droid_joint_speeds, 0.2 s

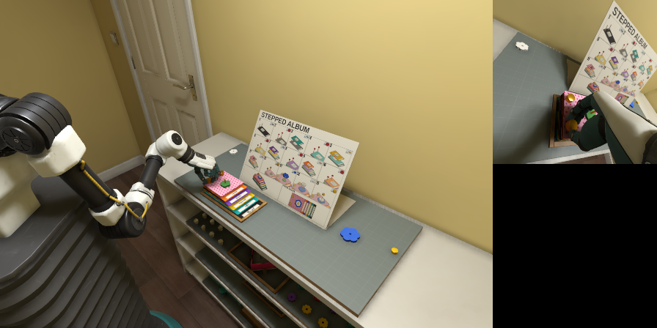R joints 6 8 96 -26 -86 65, 426 -370 882, 0 0 -100, 40 -92 0, 11, tips 8 34 123, 25 59 125, 7 60 125, -10 42 57, -22 42 51. Torso joints 440. Base. Camera -468 -675 1558, 82 14 -56, 11 -99 -8

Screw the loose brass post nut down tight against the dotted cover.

[0.22, -0.10, -0.28, -0.25, -0.33, 0.51, 1.00, 0.008, 0.003, -0.001, 0.000, 0.000, 0.000, 0.000, 0.000, 0.000, 0.002, 0.008, -0.004, 0.000, 0.000, 0.000, 0.000, 0.000, 0.000, 0.00]
